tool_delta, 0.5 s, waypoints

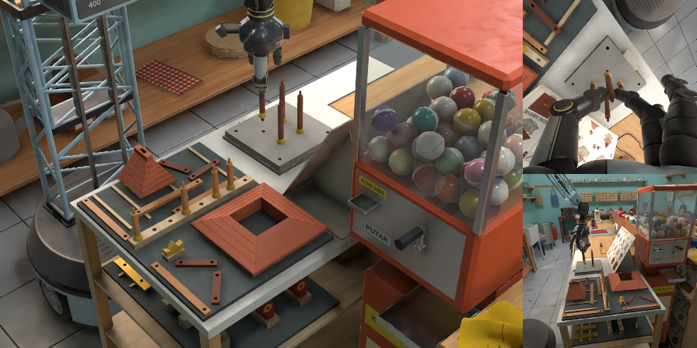R -22 1020 1665, 0 100 7, 8 -7 99, 7, tips 0 -15 175, 30 95 176, 0 15 177, -30 95 176. Camera 2041, -1 62 79, 100 2 0

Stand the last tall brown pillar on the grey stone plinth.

R499497534500500500493t500517492i500500500m500473487r500500500
